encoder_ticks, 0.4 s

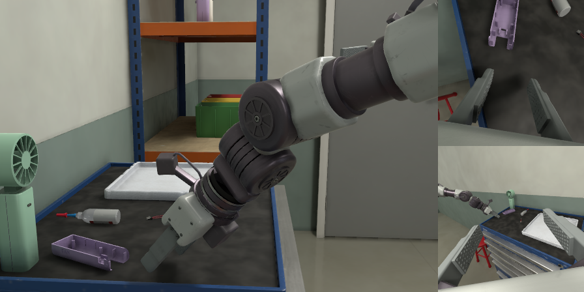R joints 48 42 -12 128 -58 19 -98, 431 -39 306, 10 99 -7, 99 -9 11, 104. L joints 75 118 -99 121 -26 -15 -80, 338 592 24, 64 18 -74, 28 -96 0, 56. Torso joints 764. Camera -181 924 308, 75 -63 -20, -64 -76 0
2598,2521,1911,3507,1385,2269,936,104,2906,3392,926,3425,1749,1875,1136,56,764

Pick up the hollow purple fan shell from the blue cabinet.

2600,2520,1910,3505,1385,2269,936,104,2904,3306,1033,3337,1629,1857,1238,56,764
